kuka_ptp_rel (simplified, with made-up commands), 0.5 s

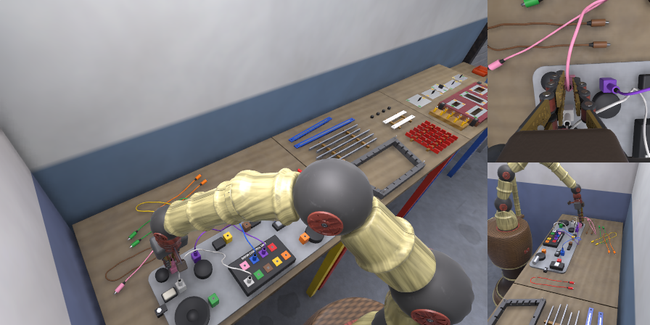R joints -45 15 31 90 -10 34 40, 485 421 907, 19 6 -98, 23 -97 -1, 12. Torso joints 176. Base. Camera 31 411 1755, 64 -31 -70, -38 -92 6

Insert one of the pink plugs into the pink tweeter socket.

PTP_REL {A1 -0.05, A2 1.26, A3 0.55, A4 -0.52, A5 -0.36, A6 -1.13, A7 0.46}
GRIP(3.9)
